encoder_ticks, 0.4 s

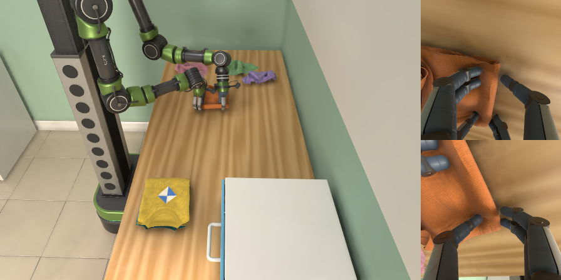R joints -30 -6 100 37 -63 128, 401 46 802, 0 13 -99, -27 -96 -12, 31, tips 0 -24 145, 12 25 146, -12 23 147. L joints -17 10 85 30 -82 110, 513 51 801, 0 13 -99, 8 -99 -13, 33, tips 0 26 145, 12 -24 146, -12 -24 146. Torso joints 662. Base. Camera 512 -1270 1765, -4 74 -67, 100 4 -1
1710,1985,3182,2465,1330,3506,31,0,-24,145,12,25,146,-12,23,147,1856,2157,3019,2390,1114,3304,33,0,26,145,12,-24,146,-12,-24,146,662,0,0,2048

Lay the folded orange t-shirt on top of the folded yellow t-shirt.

1701,1992,3176,2459,1334,3515,19,0,-17,146,12,18,146,-12,16,147,1865,2153,3024,2391,1107,3298,22,0,19,146,12,-18,147,-12,-19,147,662,0,0,2048
